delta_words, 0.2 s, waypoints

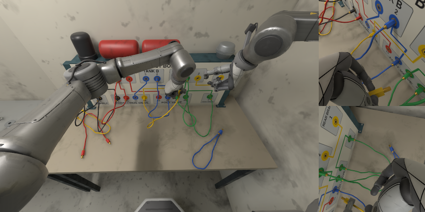R 196 301 421, -71 55 43, 62 79 1, 10, tips 17 32 122, 18 69 123, 7 47 80, -11 43 71. L 108 442 496, 55 80 24, 83 -52 -18, 1, tips 18 -39 122, 20 -62 124, 7 -49 68, -11 -47 60. Base. Head -1 47. Camera 704, 0 73 68, 100 0 0

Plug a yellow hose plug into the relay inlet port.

R right 0 open 1t500500500i500500500m500500499r500500499 L left 2 up 4 away 32 tipnear 3 ccw 9 tipright 4 close 1t502479490i503519488m500500500r500500500 B500500500
